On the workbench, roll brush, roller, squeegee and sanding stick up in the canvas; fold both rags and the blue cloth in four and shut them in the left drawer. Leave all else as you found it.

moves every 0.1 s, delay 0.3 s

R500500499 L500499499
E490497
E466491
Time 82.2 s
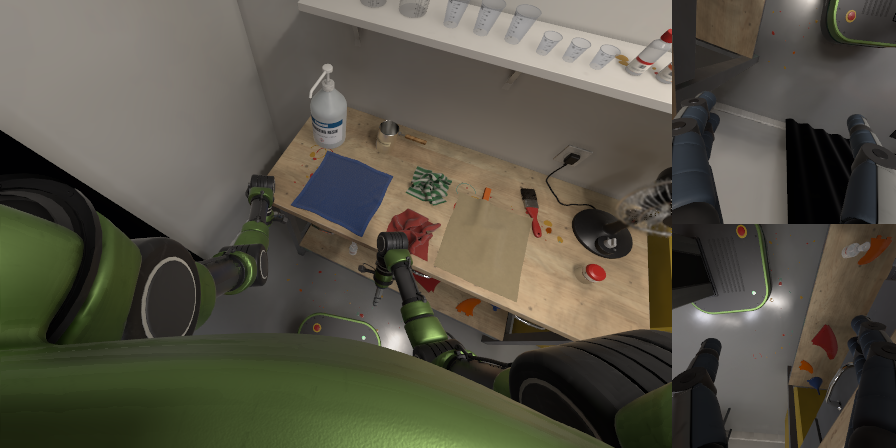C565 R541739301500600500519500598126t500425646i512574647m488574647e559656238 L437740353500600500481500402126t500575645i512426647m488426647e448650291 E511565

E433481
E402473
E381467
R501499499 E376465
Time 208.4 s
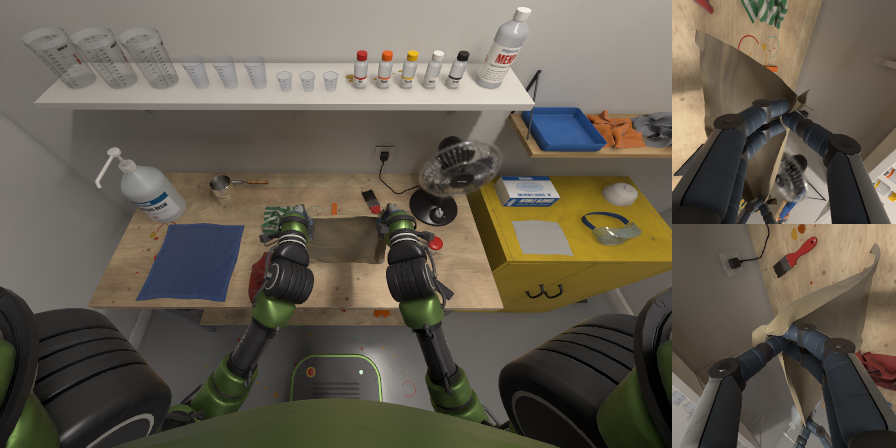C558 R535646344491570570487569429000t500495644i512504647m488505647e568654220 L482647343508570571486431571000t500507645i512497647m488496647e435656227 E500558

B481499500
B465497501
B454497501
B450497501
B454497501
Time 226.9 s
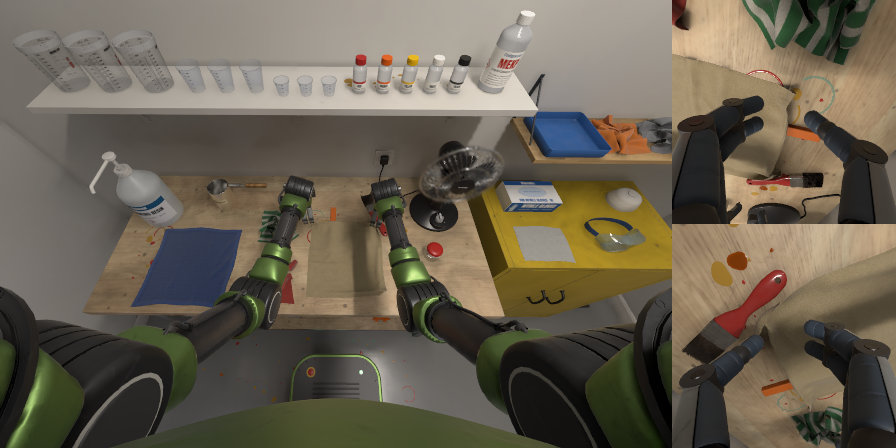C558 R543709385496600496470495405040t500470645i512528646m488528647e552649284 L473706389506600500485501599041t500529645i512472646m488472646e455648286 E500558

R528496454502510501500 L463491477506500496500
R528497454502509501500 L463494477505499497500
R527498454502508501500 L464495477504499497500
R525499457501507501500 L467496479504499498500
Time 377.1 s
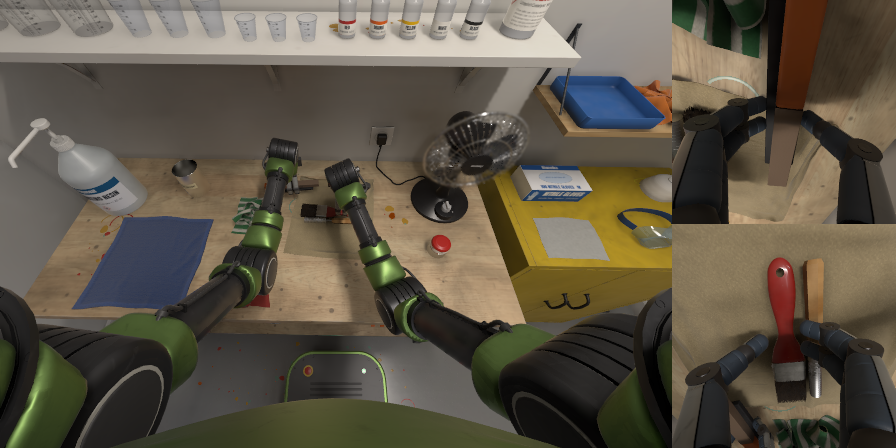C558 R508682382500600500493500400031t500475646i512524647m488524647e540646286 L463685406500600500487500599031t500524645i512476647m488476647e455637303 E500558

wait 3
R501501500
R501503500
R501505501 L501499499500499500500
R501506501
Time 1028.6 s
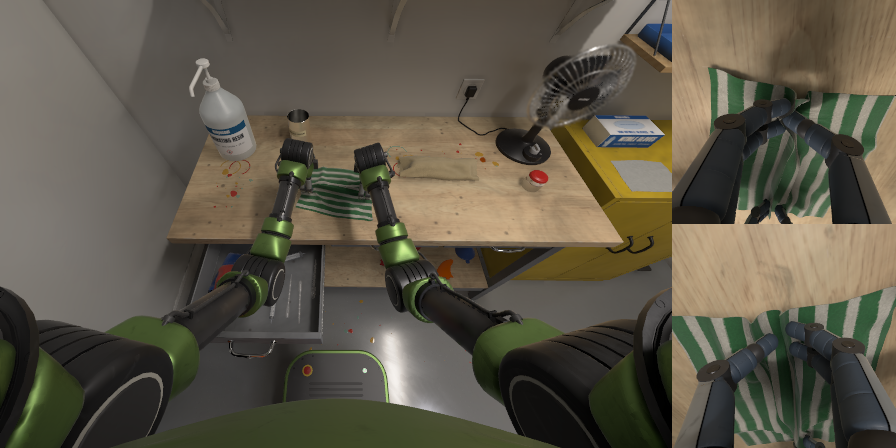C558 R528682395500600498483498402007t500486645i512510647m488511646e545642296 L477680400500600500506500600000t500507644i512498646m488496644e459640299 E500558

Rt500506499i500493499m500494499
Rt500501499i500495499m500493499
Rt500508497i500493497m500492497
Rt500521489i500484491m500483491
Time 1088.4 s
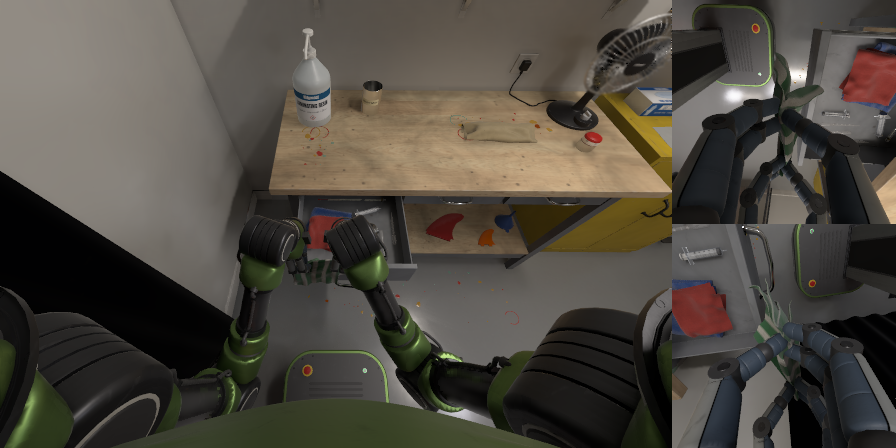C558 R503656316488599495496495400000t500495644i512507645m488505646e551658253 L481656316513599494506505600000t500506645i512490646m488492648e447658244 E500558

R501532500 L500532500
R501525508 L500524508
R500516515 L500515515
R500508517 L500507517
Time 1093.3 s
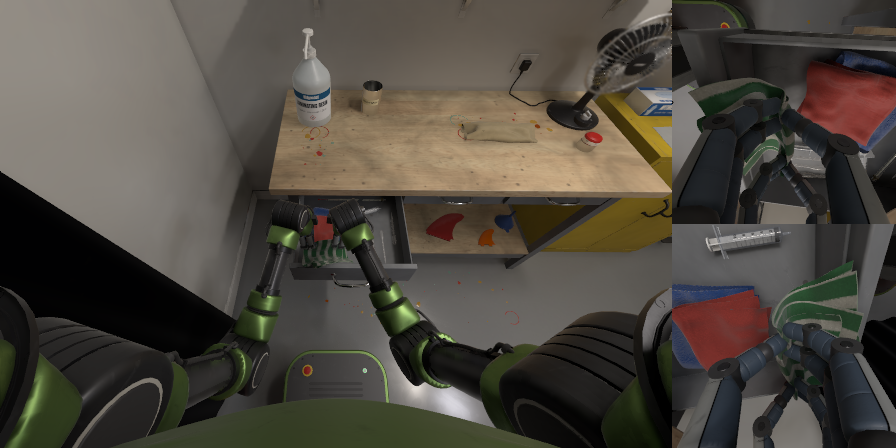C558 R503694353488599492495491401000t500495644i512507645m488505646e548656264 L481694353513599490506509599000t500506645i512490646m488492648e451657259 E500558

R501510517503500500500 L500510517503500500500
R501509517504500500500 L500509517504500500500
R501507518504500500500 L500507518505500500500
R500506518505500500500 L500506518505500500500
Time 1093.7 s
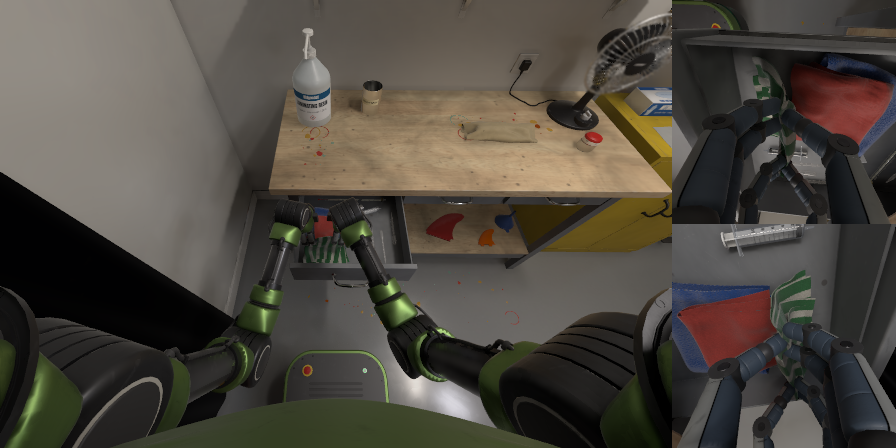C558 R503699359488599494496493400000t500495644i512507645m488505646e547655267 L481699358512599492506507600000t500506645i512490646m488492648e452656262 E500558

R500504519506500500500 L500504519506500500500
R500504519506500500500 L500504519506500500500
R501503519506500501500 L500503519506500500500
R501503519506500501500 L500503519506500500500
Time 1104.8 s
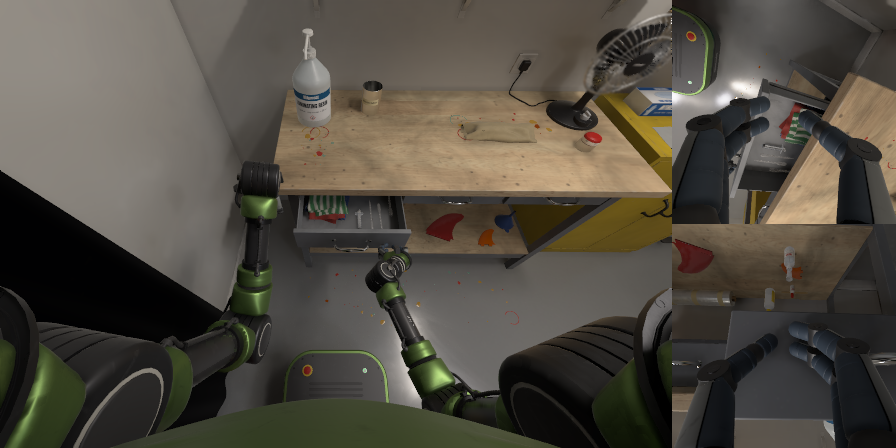C558 R552715358500569572401509492010t500485645i512513647m488512646e561658236 L456657367496599514474486595029t500524645i512478647m488478646e451654273 E500558

R500499525502501501500m500507502
R500499524503500501500m500508503
R499499524
R498499524502500500500
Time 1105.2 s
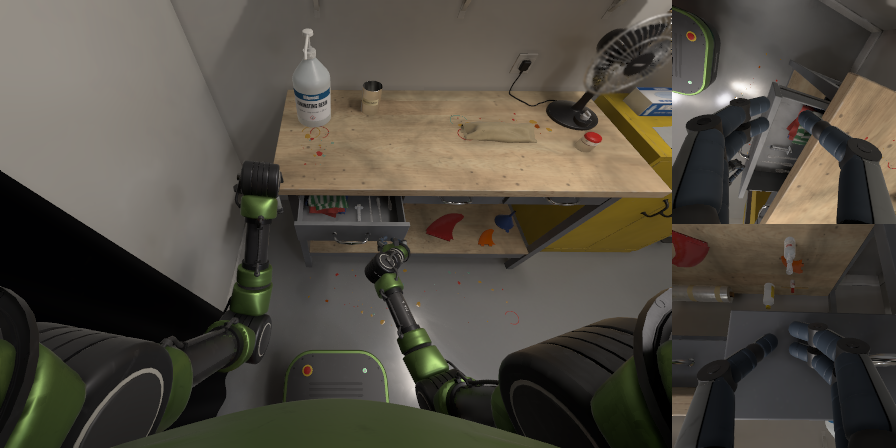C558 R552715366500567574401508492010t500485645i512513647m488512646e558658242 L456657367496599514474486595029t500524645i512478647m488478646e451654273 E500558

R498499524502501500500m500508503
R499499525502501500500
R499499525503500500500
R499499525m500509503
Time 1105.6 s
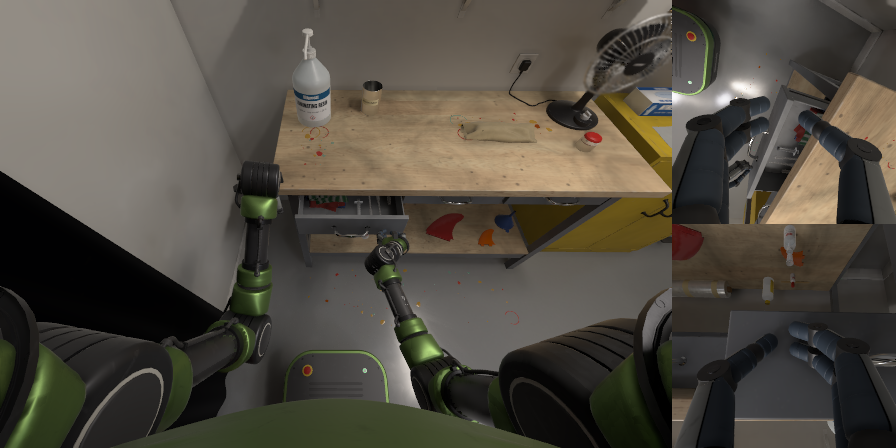C558 R552715373500566575401508492010t500485645i512513647m488513646e557658248 L456657366496599514474486595029t500524645i512478647m488478646e451654272 E500558

R498499524502500501500
R498499524502500501500
R498499525m500510504
R498499525502501500500
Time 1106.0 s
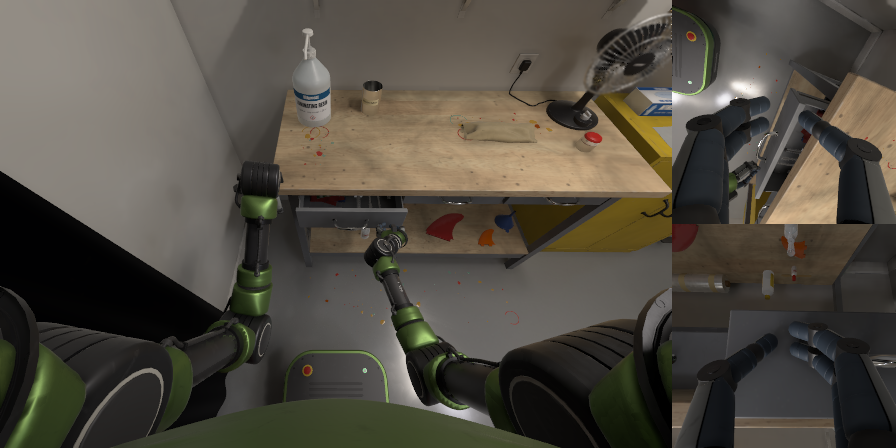C558 R553715381500564577401508493011t500485645i512513647m488513646e555658255 L456657366496599514474486595029t500524645i512478647m488478646e451654272 E500558

R498499525503501500500
R498499525m500510504
R499499524502500500500
R499499524502500501500
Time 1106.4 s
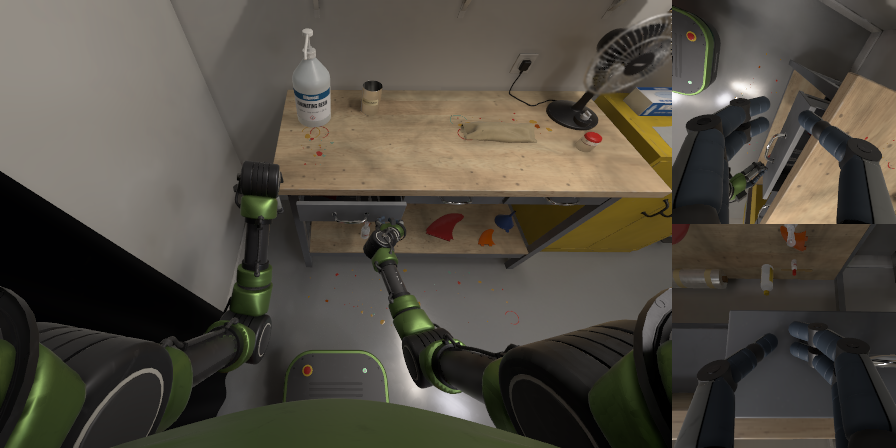C558 R552716388500562578401508494011t500485645i512513647m488513646e553657262 L456657366496599514474486595029t500524645i512478647m488478646e451654272 E500558

R498499524502500501500m500510503
R498499523502500500500
R498499522502500500500
R498499520
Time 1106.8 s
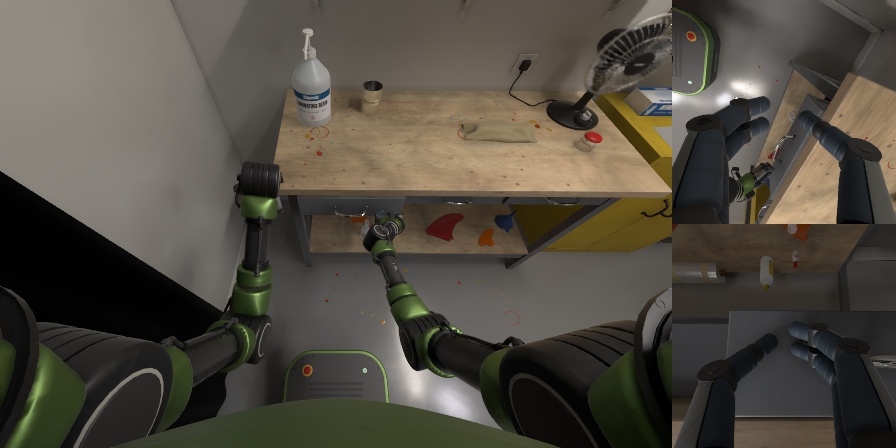C558 R553716396500560580400507494011t500485645i512513647m488514647e552655270 L456657366496599514474486595029t500524645i512478647m488478646e451654272 E500558

R498499518
R499499515502500500500
R499498513
R499498511
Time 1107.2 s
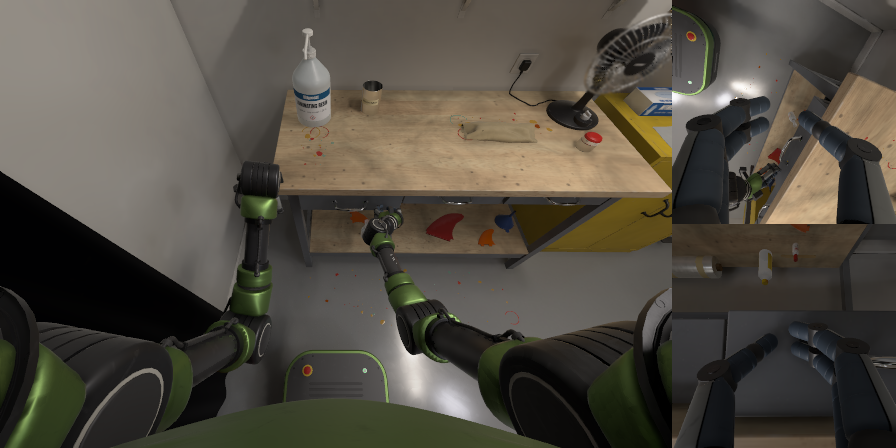C558 R552716402500559581400507494011t500485645i512513647m488514647e551652277 L456657366496599514474486595029t500524645i512478647m488478646e451654272 E500558

R498498509
R498498507
hold
hold
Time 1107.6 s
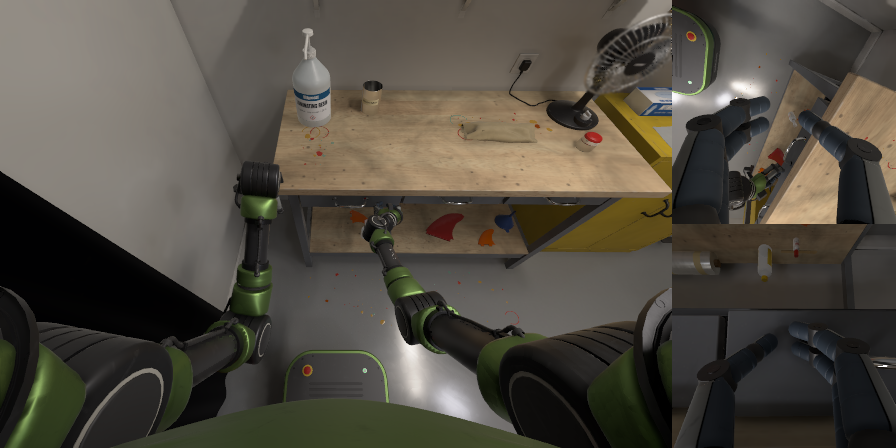C558 R552716406500558582400508494011t500485645i512513647m488515647e550651281 L456657366496599514474486595029t500524645i512478647m488478646e451654272 E500558

hold
R499498503
R499498505m500508502
R498498506
R498498506m500507502
R498498506
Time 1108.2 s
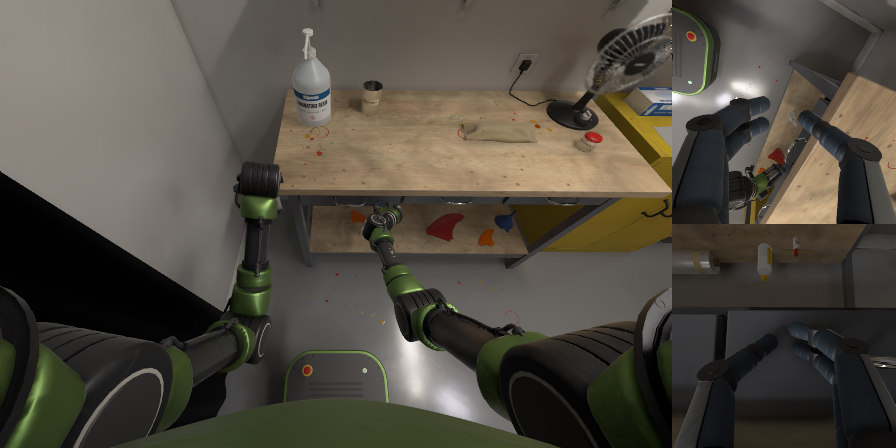C558 R552716407500558582400508494012t500485645i512513647m488515647e550650283 L456657366496599514474486595029t500524645i512478647m488478646e451654272 E500558

R499498505m500506502
R499498505m500505502
R499499504
R499499503m500503501
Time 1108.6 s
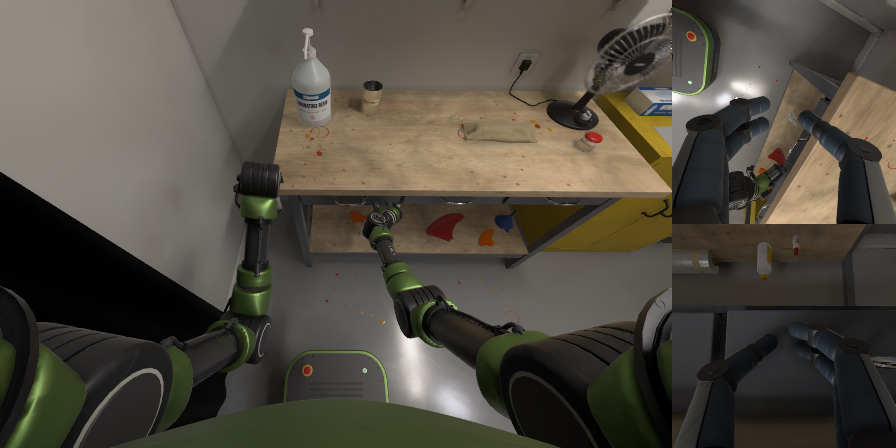C558 R552716408500558582400508494012t500485645i512513647m488516647e550649284 L456657366496599514474486595029t500524645i512478647m488478646e451654272 E500558

Rm500502501
Rm500501500
Rm500500501
Rm500499500
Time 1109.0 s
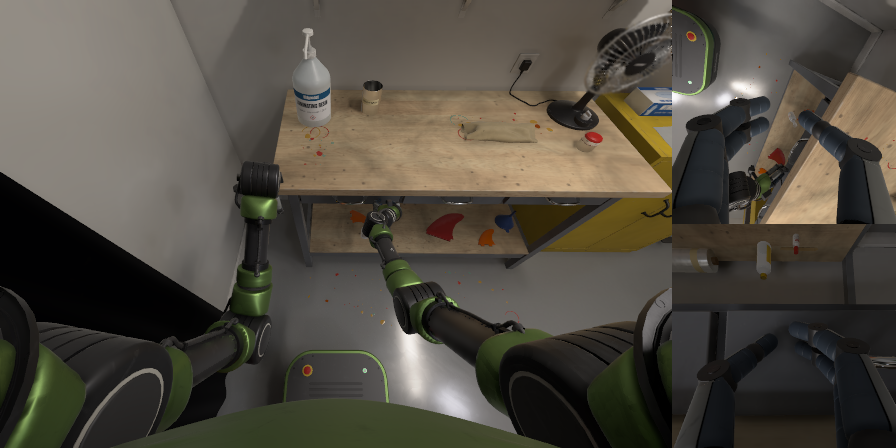C558 R552716410500558582400508494013t500485645i512513647m488518648e549648286 L456657366496599514474486595029t500524645i512478647m488478646e451654272 E500558

hold
R500499501m500498499
R500499502
Rm500497499
Rm500497499
Rm500496499
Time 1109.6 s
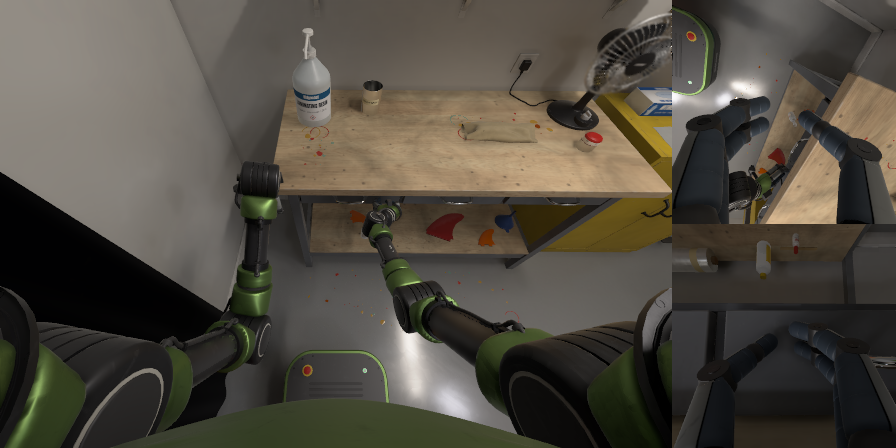C558 R552716410500558582400508494013t500485645i512513647m488517648e549648286 L456657366496599514474486595029t500524645i512478647m488478646e451654272 E500558

hold
Rm500496499
Rm500496499
Rm500496499
hold
R501499501
R501499502
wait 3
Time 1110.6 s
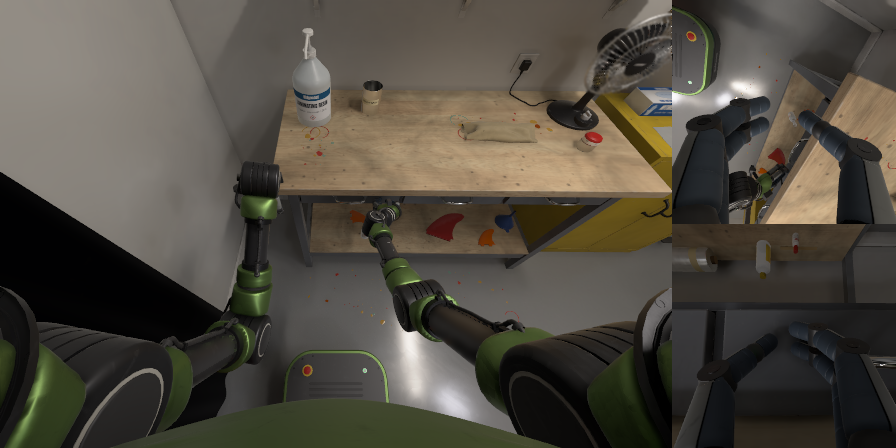C558 R552716411500558582400508494011t500485645i512513647m488514646e549648287 L456657366496599514474486595029t500524645i512478647m488478646e452654272 E500558

R501499503
hold
R501499503
hold
hold
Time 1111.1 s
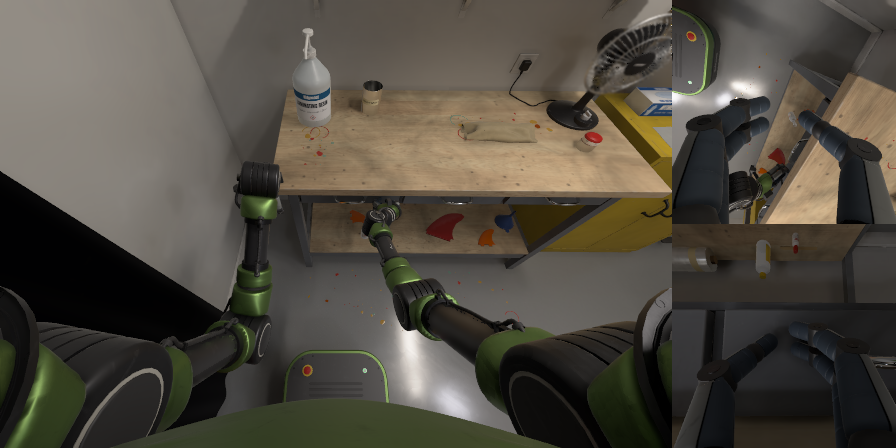C558 R552716411500558582400508494011t500485645i512513647m488514646e549647288 L456657366496599514474486595029t500524645i512478647m488478646e452654272 E500558

R501498495t500496500i500505500m500503501 L500499498t500505500i500495500m500495500
R501497486t500487500i500513500m500513501 L500499497t500513500i500487500m500487500
R501497474t500480500i500521500m500525500 L500499495t500521500i500479500m500479500
R501496464t500481500i500520500m500522500 L500498494t500520500i500479500m500479500
R501494459499500500500m500514500 L500498493t500514500
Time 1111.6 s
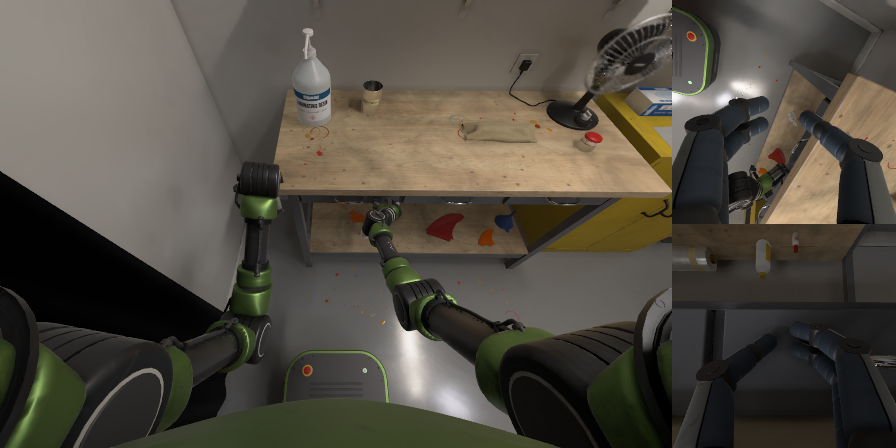C558 R552715411500558582400508494015t500483645i512516647m488515646e549647287 L456657366496599514474486595034t500526645i512475647m488475646e452654272 E500558

R501493458498499499500t500494500m500505500 L500498494
R503493459496498498500 L500499495
R504492460496498497500 L500499496
R506491461495498497500 L500499495
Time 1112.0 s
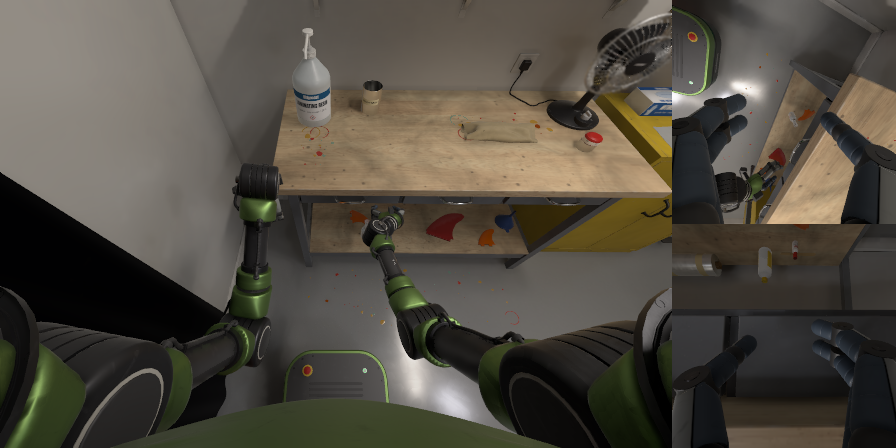C558 R552714399500558581400508494057t500463646i512536647m488537647e551653274 L456656364496599514474486595077t500548645i512454647m488454647e451654270 E500558

R506489461495498497500 L500499495
R507488461495497497500 L500499494
R508486461495497497500 L500499494
R508484463495497497500 L500499495
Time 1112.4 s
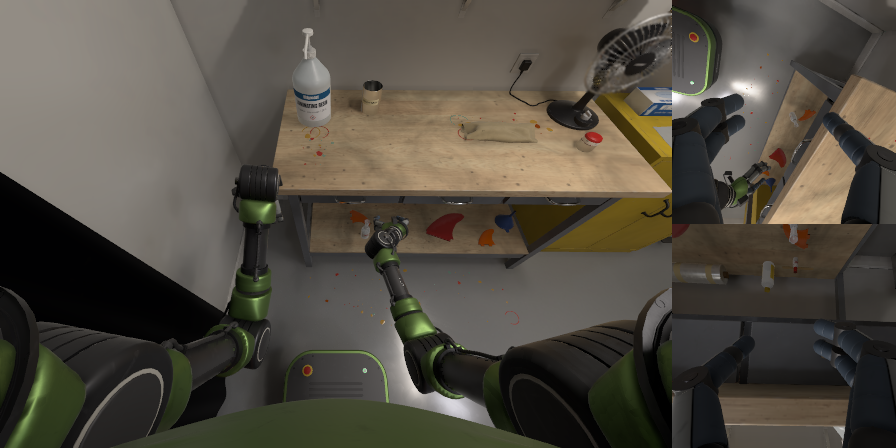C558 R554712385500563578401510491059t500461646i512538647m488538647e554657259 L456656363496599514474486595080t500549645i512452647m488452646e451655270 E500558

R508482464494497497500 L500498495
R509480466493497497500 L500498495
R509478468493497497500 L500499495
R508478472493497497500 L500499495
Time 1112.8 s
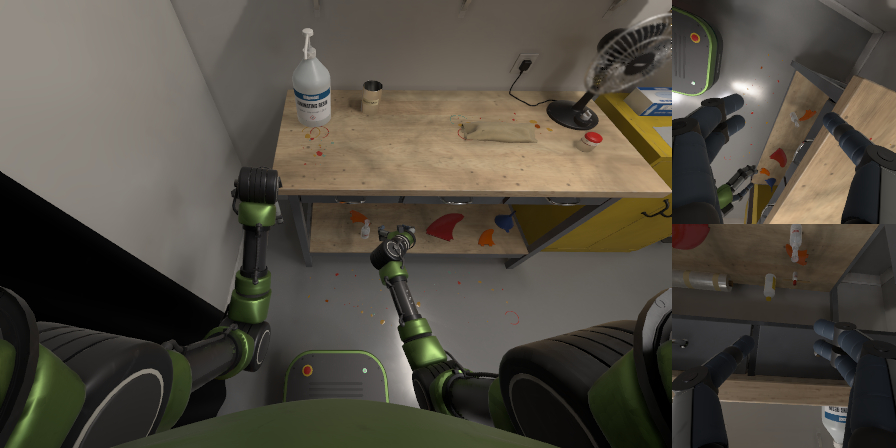C558 R556707371499568573402513487059t500461646i512538647m488538647e557658246 L456656362496599514474486595080t500549645i512452647m488452646e451655269 E500558

R507480476494497497500 L500499495
R506483482496498498500 L500498495
R505487487497499498500 L500499495
R503492492 L500499496
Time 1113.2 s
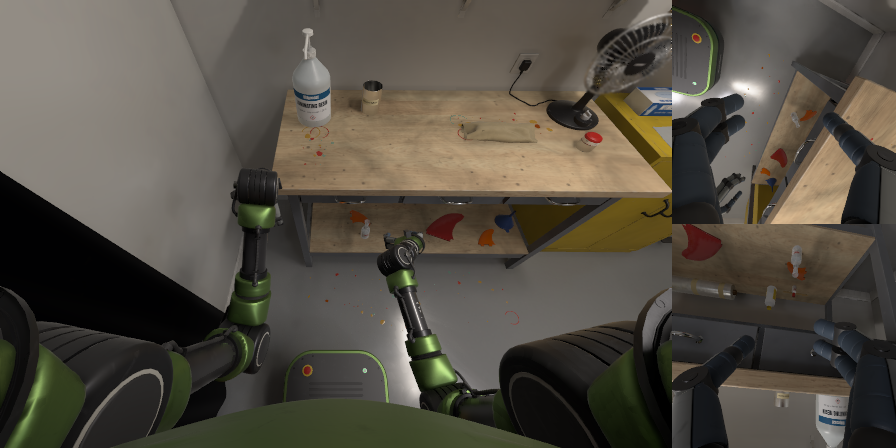C558 R559700361499574567403516482059t500461646i512538647m488538647e559658236 L456656360496599514474486595080t500549645i512452647m488452646e451655268 E500558

hold
hold
hold
hold
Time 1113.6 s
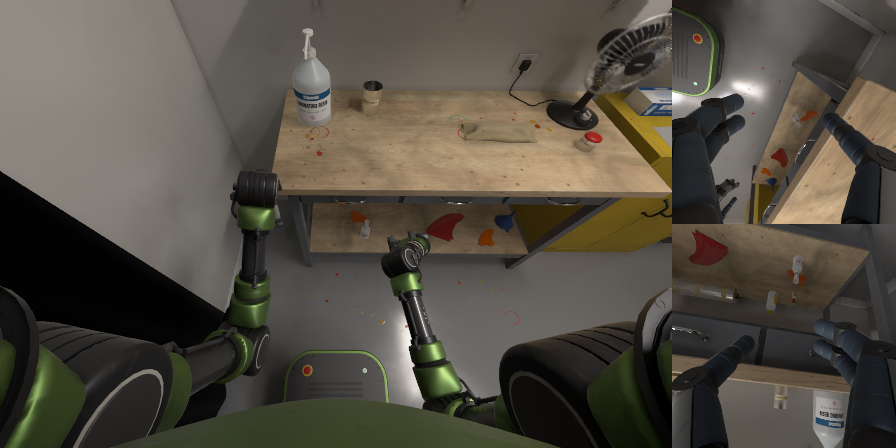C558 R561696356500576565403517480059t500461646i512538647m488538647e560657232 L456656359496599514474486595080t500549645i512452647m488452646e451656267 E500558

hold
hold
hold
hold
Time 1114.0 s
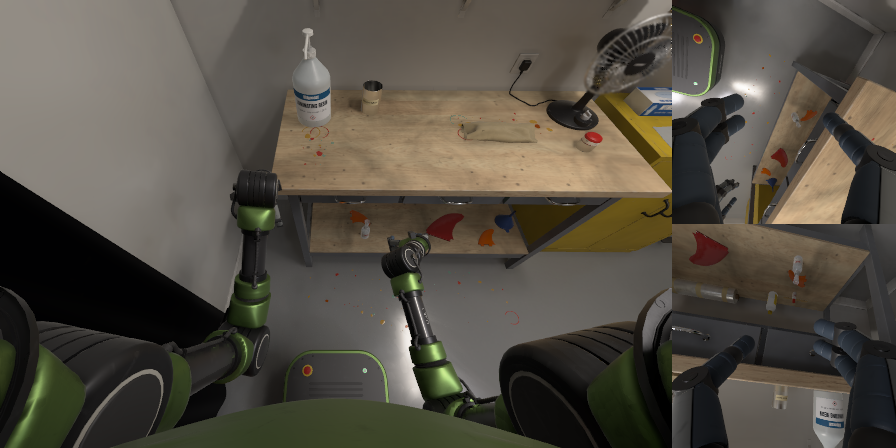C558 R561696356500576564403517480059t500461646i512538647m488538647e560657232 L456656359496599514474486595080t500549645i512452647m488452646e451656267 E500558

hold
hold
hold
hold
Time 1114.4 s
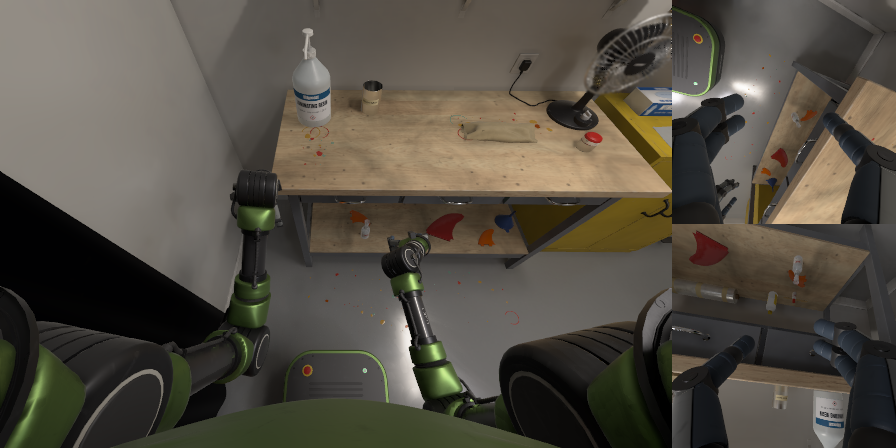C558 R561696356500576565403517480059t500461646i512538647m488538647e560657232 L456656359496599514474486595080t500549645i512452647m488452646e451656267 E500558

done
